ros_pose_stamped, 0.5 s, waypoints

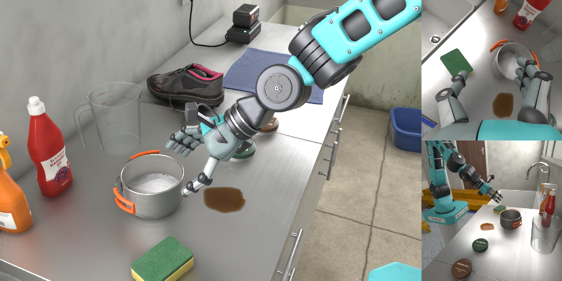R 487 -25 155, 65 27 -71, 56 -80 22, 80, tips 0 -48 122, 19 47 124, 0 47 124, -19 47 124. Camera 213 484 619, 33 -75 -58, -92 -40 0
pose: {position: {x: 0.4871, y: -0.0249, z: 0.1547}, orientation: {x: -0.867, y: -0.320, z: -0.381, w: 0.012}}
gripper: {position: 0.0802}
thumb: {thumb_x: 0.0000, thumb_y: -0.0482, thumb_z: 0.1217}
index: {index_x: 0.0193, index_y: 0.0468, index_z: 0.1235}
middle: {middle_x: 0.0000, middle_y: 0.0468, middle_z: 0.1235}
ring: {ring_x: -0.0193, ring_y: 0.0468, ring_z: 0.1235}

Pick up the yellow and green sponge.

pose: {position: {x: 0.4759, y: 0.0642, z: 0.0930}, orientation: {x: -0.793, y: -0.542, z: -0.234, w: 0.151}}
gripper: {position: 0.0804}
thumb: {thumb_x: 0.0000, thumb_y: -0.0490, thumb_z: 0.1223}
index: {index_x: 0.0193, index_y: 0.0471, index_z: 0.1235}
middle: {middle_x: 0.0000, middle_y: 0.0471, middle_z: 0.1235}
ring: {ring_x: -0.0193, ring_y: 0.0471, ring_z: 0.1235}
